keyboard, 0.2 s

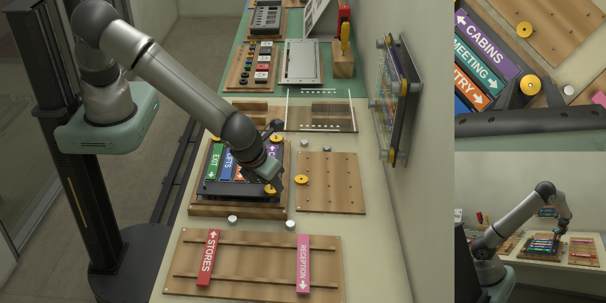R 58 713 838, 33 90 29, 67 0 -74, 42. Base. Camera 786, -4 59 81, 100 7 0

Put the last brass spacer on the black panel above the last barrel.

> d6 r20 w5 e1 j1 z3
